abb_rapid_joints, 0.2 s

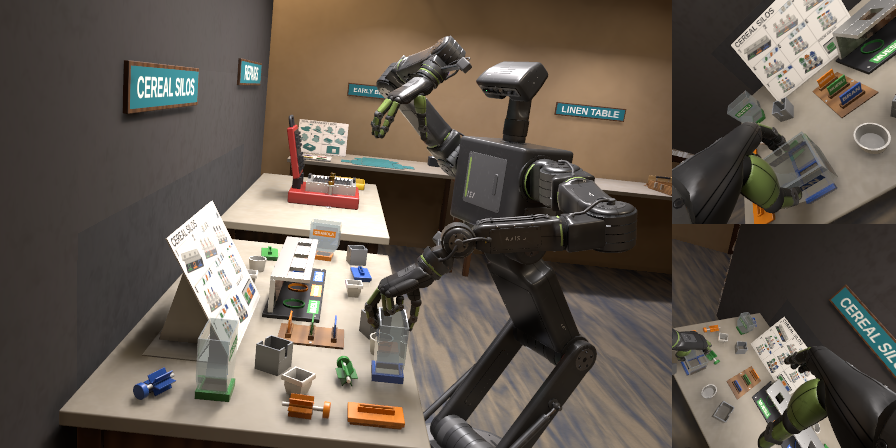R joints 129 4 -82 84 -89 99 -99, 418 81 506, 0 0 -100, 100 0 0, 96, tips 15 -12 123, 21 106 124, 4 106 125, -13 107 122, -28 104 102. L joints 78 67 -92 98 79 -41 8, 522 314 135, 0 -1 -100, -90 44 0, 53, tips 15 -12 124, 24 -80 125, 6 -80 125, -10 -43 56, -22 -42 51. Torso joints 425. Base. Camera 1152 1339 605, -41 -88 -22, -91 40 10
T_ROB_R: MoveAbsJ [129.4,3.5,-81.7,83.8,-88.5,98.6,-99.5], vmax, fine, tool0;
T_ROB_R: g_MoveTo 96.0;
T_ROB_R: Set_thumb [14.9,-12.0,123.1];
T_ROB_R: Set_index [21.1,105.6,124.2];
T_ROB_R: Set_middle [3.9,106.3,125.3];
T_ROB_R: Set_ring [-12.5,106.7,121.6];
T_ROB_R: Set_little [-28.2,104.4,102.2];
T_ROB_L: MoveAbsJ [78.2,67.3,-91.6,98.1,78.9,-41.4,8.1], vmax, fine, tool0;
T_ROB_L: g_MoveTo 52.9;
T_ROB_L: Set_thumb [15.0,-12.4,124.3];
T_ROB_L: Set_index [24.1,-80.3,125.4];
T_ROB_L: Set_middle [6.4,-80.4,125.1];
T_ROB_L: Set_ring [-10.1,-43.0,56.0];
T_ROB_L: Set_little [-21.9,-41.8,51.2];
Set_torso [424.5];
Set_base [0.0,0.0,0.0];

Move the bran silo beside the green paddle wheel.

T_ROB_L: MoveAbsJ [78.1,67.1,-91.7,97.7,78.3,-41.4,8.4], vmax, fine, tool0;
T_ROB_L: g_MoveTo 38.0;
T_ROB_L: Set_thumb [16.1,-30.5,121.6];
T_ROB_L: Set_index [23.4,-71.2,124.4];
T_ROB_L: Set_middle [6.1,-71.5,123.3];
T_ROB_L: Set_ring [-10.2,-43.3,55.8];
T_ROB_L: Set_little [-21.3,-41.0,51.8];
Set_base [-0.1,0.1,0.0];
